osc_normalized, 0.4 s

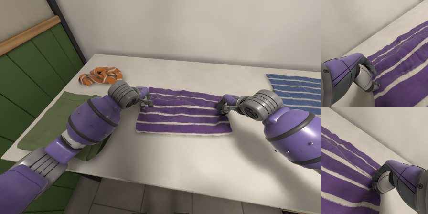R 499 -275 814, 3 5 -100, 99 -15 2, 0, tips 14 49 120, 22 57 125, 4 58 124, -13 52 122. L 545 70 816, 6 -6 -100, -99 15 -7, 21, tips 15 -28 124, 21 -65 125, 4 -65 125, -13 -64 122. Base. Head 0 52. Camera 169 0 1279, 62 0 -79, 0 -100 0

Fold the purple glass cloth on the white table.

[0.000, 0.000, 0.000, 0.000, 0.000, 0.000, 1.00, 0.000, 0.000, 0.000, 0.000, 0.000, 0.000, 0.000, 0.000, 0.000, 0.000, 0.000, 0.000, 0.029, -0.003, -0.001, 0.000, 0.000, 0.000, 0.79, 0.000, -0.037, 0.002, 0.000, 0.030, 0.001, 0.000, 0.038, 0.001, 0.000, 0.035, 0.000, 0.000, 0.000, 0.000, 0.000, 0.000]
